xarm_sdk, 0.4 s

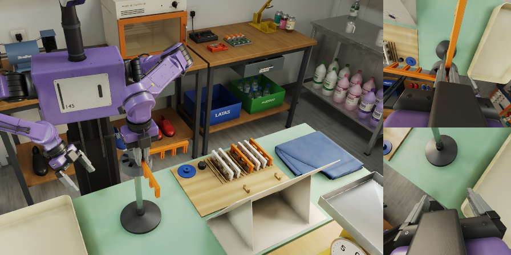R 391 -61 130, 35 44 -83, 78 -62 -1, 94. L 579 122 334, 0 0 -100, 13 -99 0, 11. Base. Camera 1311 -13 1006, -74 29 -60, 34 94 3
right.set_servo_cartesian([390.9, -61.2, 130.0, -179.6, -34.0, 51.1])
right.set_gripper_position(850)
left.set_servo_cartesian([578.6, 122.3, 334.1, -180.0, 0.2, 7.5])
left.set_gripper_position(98)
base.move(0.0, 0.0, 0.0)

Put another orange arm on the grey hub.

right.set_servo_cartesian([390.8, -61.1, 130.0, -179.6, -34.0, 51.1])
left.set_servo_cartesian([578.9, 122.2, 318.9, -180.0, 0.2, 7.5])
left.set_gripper_position(0)
